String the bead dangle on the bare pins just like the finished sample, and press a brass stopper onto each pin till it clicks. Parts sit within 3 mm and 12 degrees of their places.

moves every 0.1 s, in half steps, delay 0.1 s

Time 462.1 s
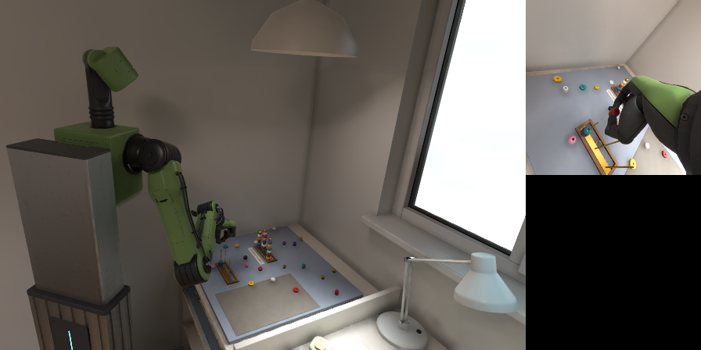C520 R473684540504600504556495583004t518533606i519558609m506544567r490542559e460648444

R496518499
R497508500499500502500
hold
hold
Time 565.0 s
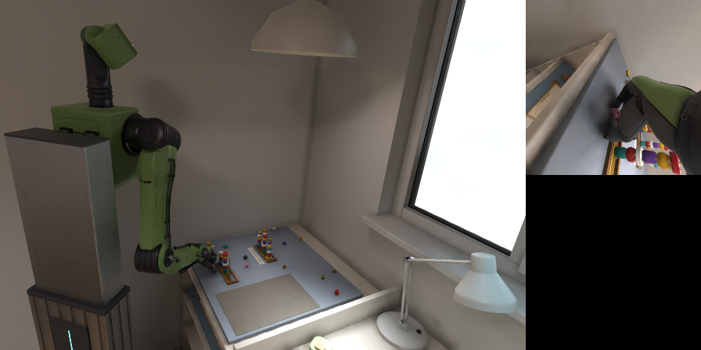C520 R463714537554581523465497594011t518529607i518565608m506544574r490540565e432639443

Rt500502500i501494500
Rt500503500i501494500
Rt500501499i500498498
R500498500t500502498i500498497m500500497r500500497
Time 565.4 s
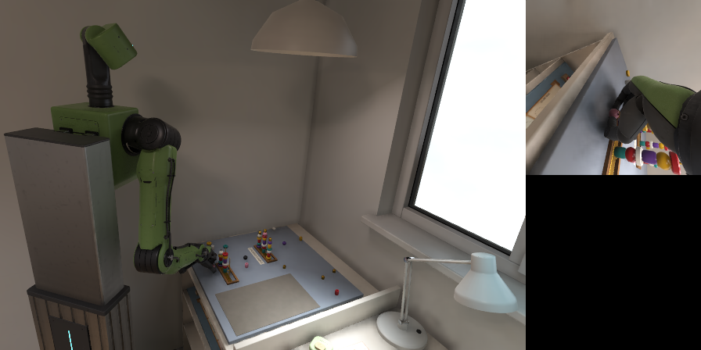C520 R463714537554581523465497594007t517530607i518559609m506543574r490540565e432639443

R500480500
R500458494t501504499i501495499m500500497
R499444465498498499500m500500497r500500497
R502438430497496500500
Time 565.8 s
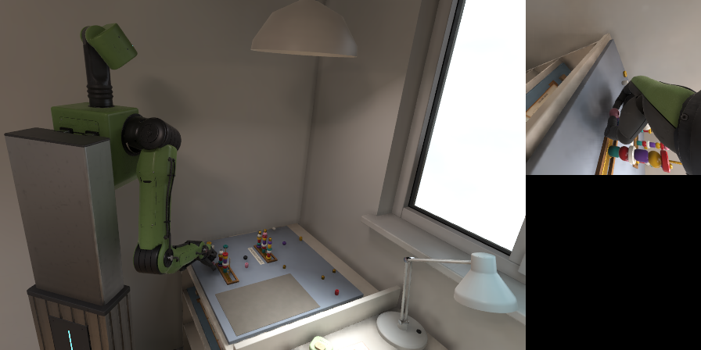C520 R463710537554581523465497594006t518531606i518560608m506544571r490540563e433638441

R510432413496494499500t500503498m500500497
R518428418493490499500i501495497r499501498
R529420446491488498500
R540412482493490496500
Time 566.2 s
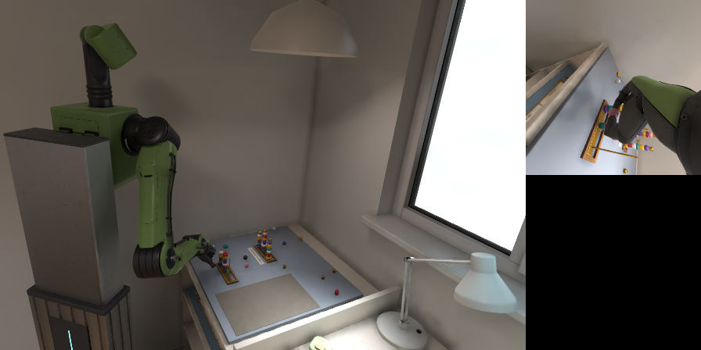C520 R465696521554581522461501592005t518532606i518560609m506544567r490541560e441626423

R547420525498496499500
R548436555506504500500
R538460560510508501500
R526480546509510502500
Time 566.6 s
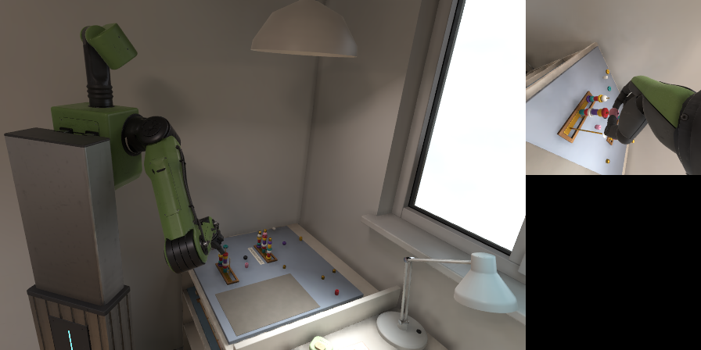C520 R474680523554581523458502591005t518532606i518560609m506544567r490541559e463617421

R513496527
R507502514503504500500
hold
R500502503
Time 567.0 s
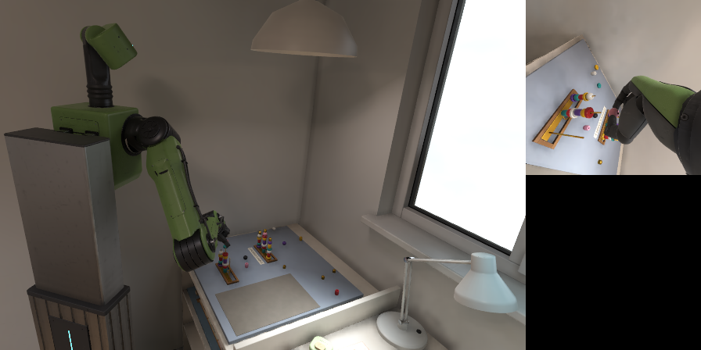C520 R477678530554581524462498593005t518532606i518560609m506544567r490541559e465620426

hold
hold
hold
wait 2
R500510500502500501500
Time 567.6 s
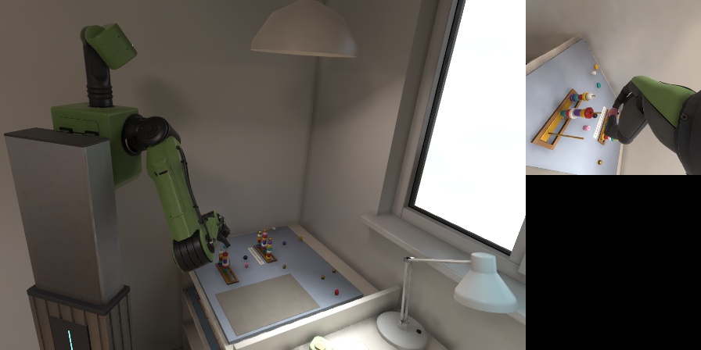C520 R477678530554581524462498593005t518532606i518560609m506544567r490541559e464620426

R497522500504500501500
R497526500504500501500t499501499i501494497m500501499
R497524500
R500526500500502500500
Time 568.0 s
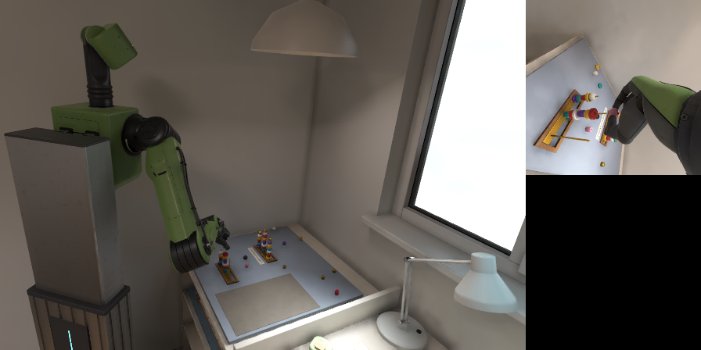C520 R477681530553581526462495593005t518532606i518560609m506544567r490541559e462622426

R500530500
R500520500500502500500
hold
hold
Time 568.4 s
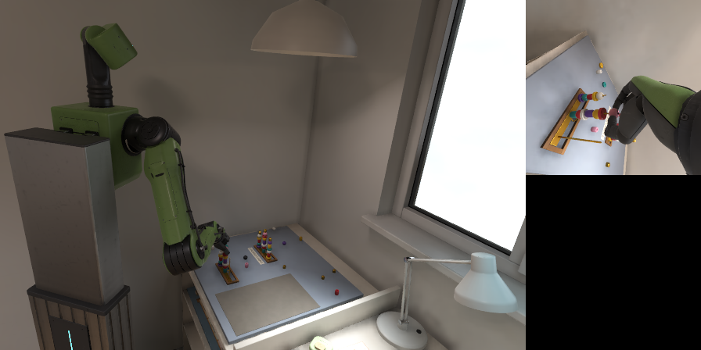C520 R477687530554580525464495593006t518531606i519560609m506545566r490541559e457625427

Ri500496498
Rt500501500i500498500
R500496500t500499500i500501500
R500492500t500497500i500502500
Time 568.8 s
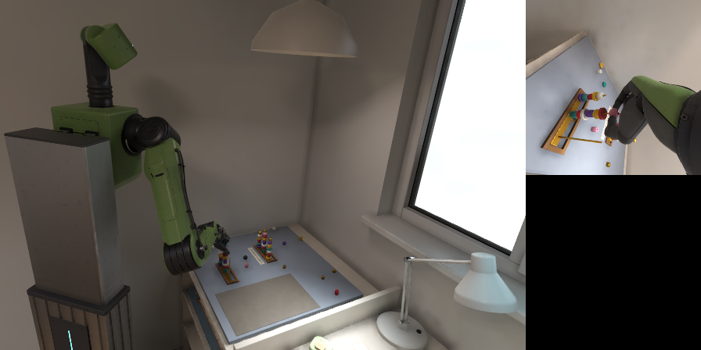C520 R477687530554581525464495593006t518531607i518560609m506545566r490541559e458625427

R500474500500498500500t500496500i500503499
R499456504502496501500t500495500i500504500
R490448521506502505500t499492500i499510499m500499504r500499503
R483456535511512512500t499495500m500499505r500499505
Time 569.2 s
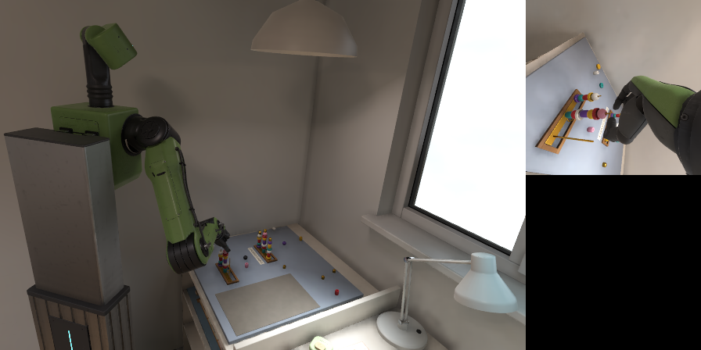C520 R477682530553581526463495593012t518527607i518564609m506545566r490541559e461622426

R476478546513520519500i499505499m500500506r500499505
R476500548512524523500m500500504r500500504
R475514550510526525500
R475522550508526528500
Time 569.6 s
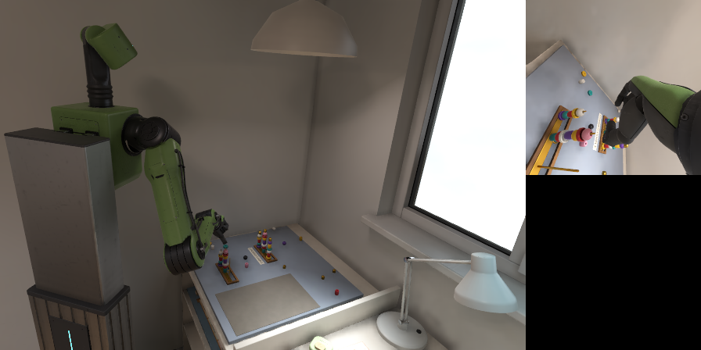C520 R473677539546585526475484596021t517522607i517571608m506544573r490540564e456628431

R474528551505526528500m500500501
R474534554503524530500
R471538557501524530500
R469542560499522531500
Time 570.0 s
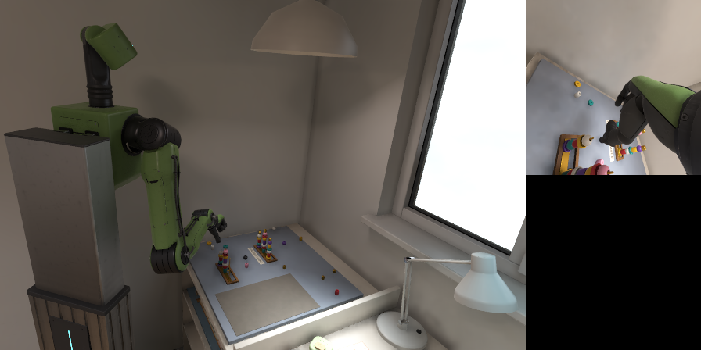C520 R467683549533592523498477597021t517522607i517571608m506544574r490540565e443637443

R468546565498522530500
R466550566497522531500
R466552566494520532500
R466554566494520532500
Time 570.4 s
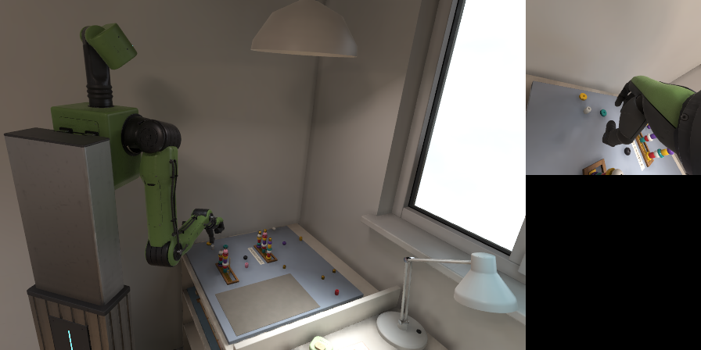C520 R460692562515597517519480596021t517522607i517571608m506544574r490540565e435643459

R466556566491520532500
R466554563491518529500
R474544551492514522500
R482530532495510514500
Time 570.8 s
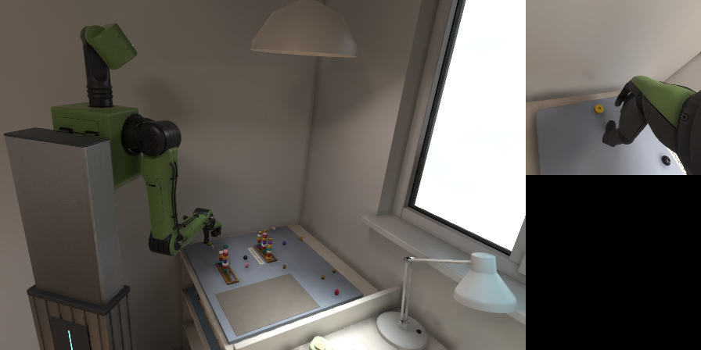C520 R452704576495599510535492593021t517522607i517571608m506544574r490540565e431645477

R491514516498506509500
R495506506
hold
R499502502
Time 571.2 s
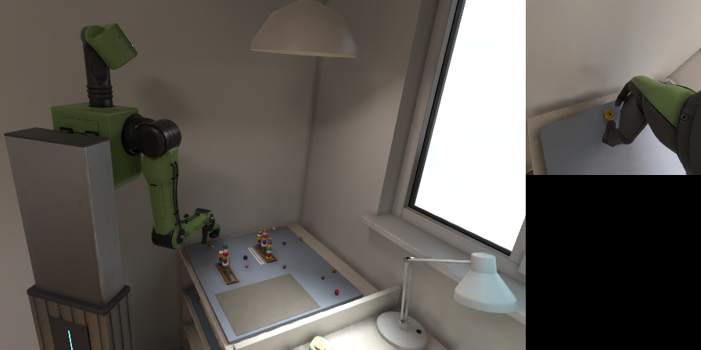C520 R450708580488599508540497591021t517522607i517571608m506544574r490540565e431644484

hold
hold
hold
R503506505
R505514510
